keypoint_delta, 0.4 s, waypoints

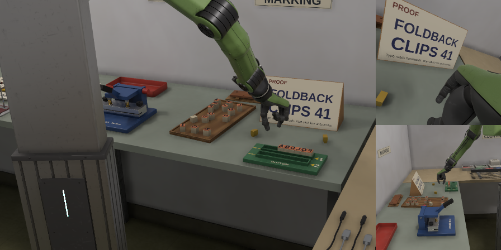R 232 739 1619, -3 100 5, 88 0 48, 17, tips 15 25 124, 15 69 125, 6 43 74, -10 40 66. Base. Camera 813, -3 41 91, 100 6 0

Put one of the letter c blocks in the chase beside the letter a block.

R500500501500501501500501501t500500500i500500500m500500499r500500500 B500500588
